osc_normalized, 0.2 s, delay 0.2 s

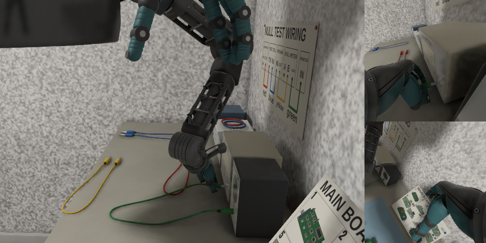R 389 -97 464, 8 -10 -99, 60 80 -4, 96, tips 15 -12 123, 21 106 124, 4 106 125, -13 107 122. L 221 361 26, 33 23 -91, 55 -83 -1, 2, tips 16 -34 106, 20 -58 108, 7 -45 63, -10 -43 56. Base. Camera 587 -414 495, -51 81 -30, 84 54 2

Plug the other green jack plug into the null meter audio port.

[0.000, 0.000, 0.000, 0.000, 0.000, 0.000, -1.00, 0.000, 0.000, 0.000, 0.000, 0.000, 0.000, 0.000, 0.000, 0.000, 0.000, 0.000, 0.000, 0.022, 0.015, 0.000, 0.001, -0.002, 0.007, 1.00, 0.000, 0.000, 0.000, 0.000, 0.000, 0.000, 0.000, 0.000, 0.000, 0.000, 0.000, 0.000, 0.000, 0.000, 0.000]
